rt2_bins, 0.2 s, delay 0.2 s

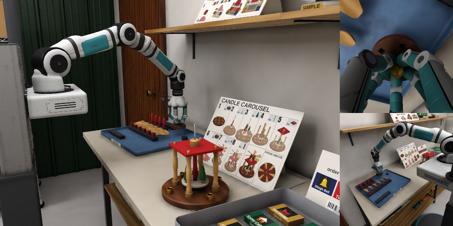R 702 248 80, 1 0 -100, 93 -38 1, 11, tips 0 -13 146, 13 -4 146, 7 12 147, -8 11 146, -12 -4 146. Base. Camera -14 -1262 506, 39 89 -22, 91 -41 -2

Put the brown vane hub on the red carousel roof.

0 114 90 142 128 127 108 239 128 128 128 128 128 128 128 128 128 128 128 128 128 128 128 128 128 128
